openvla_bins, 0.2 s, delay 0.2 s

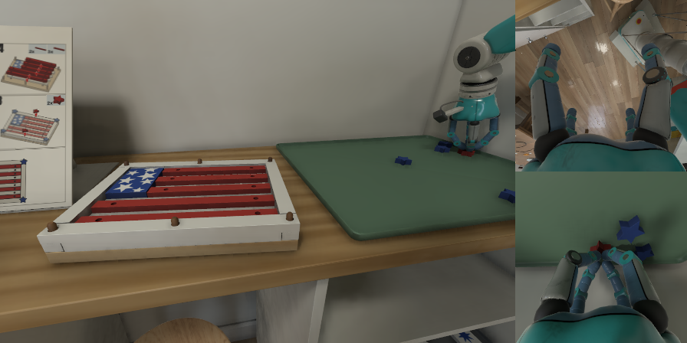R 521 -66 570, 30 84 46, 53 -55 64, 7, tips 0 -9 122, 10 0 123, 0 11 123, -11 0 123. L -353 18 -40, 0 91 41, 79 -25 56, 126, tips 0 73 123, 73 0 123, 0 -73 123, -73 0 123. Base. Head -38 24. Camera 203, 0 -91 -41

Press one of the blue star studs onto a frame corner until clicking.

125 132 120 128 128 128 23 128 127 128 129 128 129 128 128 128 128 128 128 128 128 128 128 128 128 255 128 128 128 128 128 128 128 128 128 128 128 128 128 128 128 128 128
